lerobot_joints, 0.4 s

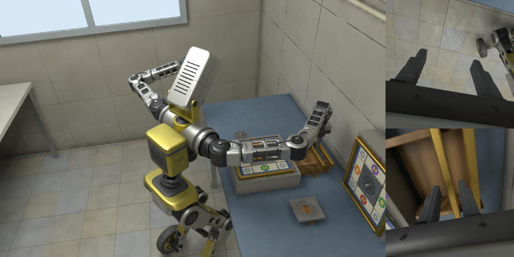R joints 93 43 -89 62 90 -94 -39, 557 -339 115, -1 0 -100, 85 -53 -1, 28. L joints 106 85 -92 113 97 -102 -2, 353 397 162, 0 0 -100, -52 -85 0, 70. Torso joints 321. Base. Camera -584 -933 1161, 46 65 -61, 78 -62 -8
{"right_j1.pos": 92.6, "right_j2.pos": 43.4, "right_j3.pos": -88.7, "right_j4.pos": 62.1, "right_j5.pos": 90.3, "right_j6.pos": -94.0, "right_j7.pos": -39.1, "right_grip.pos": 26, "left_j1.pos": 105.8, "left_j2.pos": 84.5, "left_j3.pos": -91.8, "left_j4.pos": 112.8, "left_j5.pos": 96.9, "left_j6.pos": -102.1, "left_j7.pos": -2.4, "left_grip.pos": 64, "t1.pos": 321.2, "forward.pos": 0.0, "left.pos": 0.0, "turn_left.pos": 0.0}

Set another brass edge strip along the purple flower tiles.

{"right_j1.pos": 92.3, "right_j2.pos": 43.6, "right_j3.pos": -88.6, "right_j4.pos": 62.5, "right_j5.pos": 90.2, "right_j6.pos": -93.4, "right_j7.pos": -39.0, "right_grip.pos": 26, "left_j1.pos": 105.8, "left_j2.pos": 84.4, "left_j3.pos": -91.8, "left_j4.pos": 112.9, "left_j5.pos": 96.8, "left_j6.pos": -102.1, "left_j7.pos": -2.3, "left_grip.pos": 64, "t1.pos": 321.2, "forward.pos": 0.0, "left.pos": 0.0, "turn_left.pos": 0.0}
